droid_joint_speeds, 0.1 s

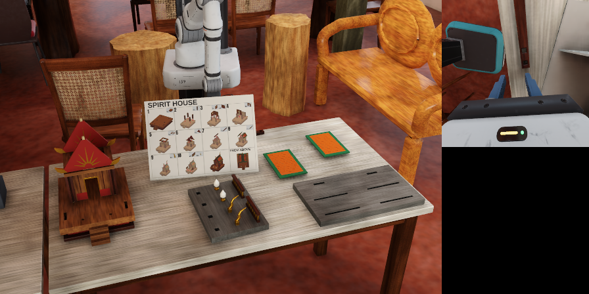R joints -17 48 138 2 -7 -90, 366 90 42, 0 0 -100, 97 25 0, 42. Torso joints 608. Base. Camera 2233 84 1105, -85 2 -52, 3 100 -2

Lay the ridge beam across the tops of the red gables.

[-0.21, -0.18, -0.03, 0.10, 0.21, 0.02, 0.62, 0.001, 0.000, 0.000, 0.00]
